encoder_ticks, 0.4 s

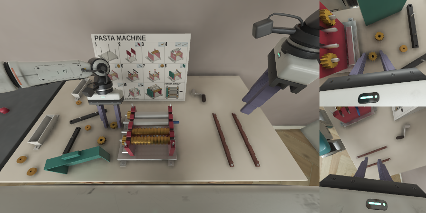R joints 126 63 -108 122 111 -95 -5, 360 -270 217, 0 -1 -100, 88 -48 0, 37. L joints 88 39 -107 88 -72 89 46, 396 218 16, -42 -1 -91, -1 100 0, 51. Torso joints 383. Base. Head 0 53. Camera 144 0 494, 60 0 -80, 0 -100 0
3482,2764,824,3432,3312,971,1996,37,3049,2493,836,3047,1227,3060,2577,51,383,0,0,2048,2048,2652

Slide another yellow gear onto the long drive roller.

3482,2764,824,3432,3312,971,1995,37,3049,2492,836,3045,1228,3061,2576,0,383,0,0,2048,2047,2652
